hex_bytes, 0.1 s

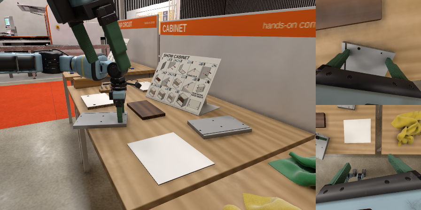R -95 44 376, 26 94 22, 65 0 -76, 110. L -165 351 859, 1 100 0, 10 0 -100, 106. Base. Camera 1139, 0 33 94, 100 -1 0

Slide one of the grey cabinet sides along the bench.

8008008008008008000007F983F7FF7FC7FD92E095800800800
